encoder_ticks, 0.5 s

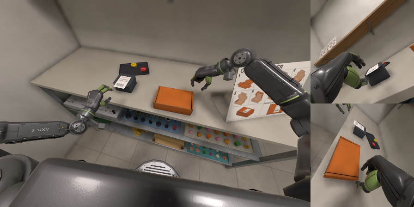R joints 71 45 -64 87 92 -68 -28, 540 -166 1005, 1 0 -100, 42 91 0, 24, tips 15 19 124, 15 74 125, 6 44 75, -10 40 66, -21 39 60. L joints 78 84 -130 123 -72 -60 142, 444 324 970, 83 -13 -55, -54 8 -84, 37, tips 15 -21 124, 24 -73 126, 6 -72 125, -10 -40 66, -22 -39 60. Torso joints 453. Base. Head 8 54. Camera 93 11 1413, 59 8 -81, 14 -99 0
2861,2556,1323,3042,3099,1269,1725,24,15,19,124,15,74,125,6,44,75,-10,40,66,-21,39,60,2941,3003,565,3447,1229,1363,3667,37,15,-21,124,24,-73,126,6,-72,125,-10,-40,66,-22,-39,60,453,0,0,2048,2140,2658

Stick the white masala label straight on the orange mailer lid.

2862,2552,1323,3035,3100,1268,1722,24,15,19,124,15,74,125,6,44,75,-10,40,66,-21,39,59,2919,2961,595,3414,1257,1357,3667,37,15,-20,124,24,-73,126,6,-72,125,-10,-40,67,-21,-39,60,452,-1,0,2048,2140,2658
